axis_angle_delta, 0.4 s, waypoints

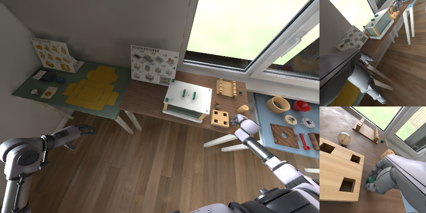R 307 -656 890, 0 0 -100, 63 -77 0, 18, tips 15 31 125, 22 64 125, 5 63 126, -11 40 66, -27 38 60. L 435 339 1114, 0 0 -100, -50 87 0, 96, tips 15 12 123, 26 -105 124, 5 -106 125, -16 -106 122, -40 -102 103. Base. Head -17 63. Camera 220 -19 1703, 43 -13 -89, -30 -95 0

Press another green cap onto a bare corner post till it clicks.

right position: 0.0 0.0 0.0; rotation: -0.27 0.09 0.96 0.9; gripper: 0.0; thumb: 0.2 2.0 -0.7; index: -0.1 -0.8 -0.3; middle: 0.0 -1.0 -0.4; ring: 0.0 0.0 0.0; little: 0.0 0.0 -0.1
left position: 0.0 0.0 0.0; thumb: 0.0 0.0 0.0; index: 0.0 0.0 0.0; middle: 0.0 0.0 0.0
base: 0.0 0.0 0.0
head: 0.2 0.0
